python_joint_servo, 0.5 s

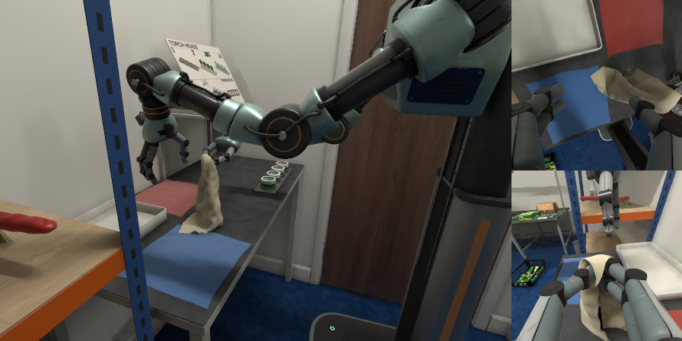R joints 26 -7 65 67 -80 5, 587 48 952, 13 95 -27, 99 -14 0, 0, tips 0 -6 145, 12 3 147, -12 0 146. L joints 46 0 66 16 -107 75, 644 176 970, 6 -26 -96, -36 -91 22, 90, tips 0 54 146, 12 -53 147, -12 -53 147. Torso joints 761. Base. Camera 237 770 1216, 26 -90 -34, -96 -28 3
right.servo_j([0.459, -0.130, 1.138, 1.170, -1.395, 0.080])
right.gripper.move(0.000)
right.move_thumb(0.000, -0.006, 0.145)
right.move_index(0.012, 0.003, 0.147)
right.move_middle(-0.012, 0.000, 0.146)
left.servo_j([0.804, -0.003, 1.147, 0.271, -1.873, 1.302])
left.gripper.move(0.090)
left.move_thumb(0.000, 0.054, 0.146)
left.move_index(0.012, -0.053, 0.147)
left.move_middle(-0.012, -0.053, 0.147)
torso.move(0.761)
base.move(0.000, 0.000, 0.000)

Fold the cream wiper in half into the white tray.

right.move_thumb(0.000, 0.022, 0.127)
right.move_index(0.012, -0.022, 0.132)
right.move_middle(-0.012, -0.023, 0.132)
left.servo_j([0.816, 0.018, 1.149, 0.284, -1.898, 1.241])
left.gripper.move(0.091)
left.move_middle(-0.012, -0.053, 0.146)
